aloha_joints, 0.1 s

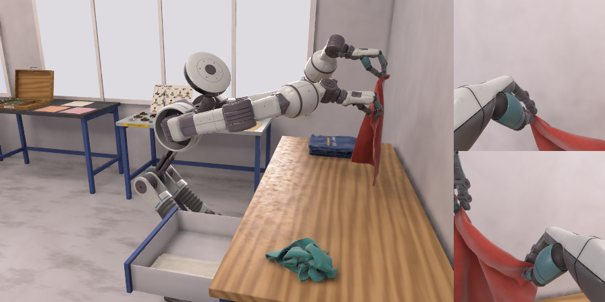R joints 144 30 -94 87 49 -50 100, 971 33 1225, 48 49 -73, 88 -26 40, 0, tips 24 43 154, 31 64 155, 6 62 155. L joints 133 28 -54 77 30 -87 44, 968 202 1377, 51 13 -85, -82 -21 -53, 0, tips 21 -55 152, 36 -68 155, 7 -59 152. Torso joints 321. Base. Camera 1018 -1728 1587, -38 87 -31, 92 40 0
[2.323, 0.484, -0.938, 1.349, 0.531, -1.522, 0.764, 0.00, 0.021, -0.055, 0.152, 0.036, -0.068, 0.155, 0.007, -0.059, 0.152, 2.508, 0.515, -1.643, 1.521, 0.855, -0.874, 1.737, 0.00, 0.024, 0.043, 0.154, 0.031, 0.064, 0.155, 0.006, 0.062, 0.155, 0.321, 0.000, 0.000, 0.000]

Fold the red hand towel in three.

[2.307, 0.499, -0.933, 1.345, 0.542, -1.491, 0.747, 0.00, 0.026, -0.085, 0.137, 0.029, -0.046, 0.145, 0.007, -0.051, 0.148, 2.550, 0.487, -1.683, 1.461, 0.901, -0.862, 1.604, 0.00, 0.026, 0.082, 0.137, 0.028, 0.039, 0.143, 0.007, 0.049, 0.148, 0.322, 0.000, 0.000, 0.000]
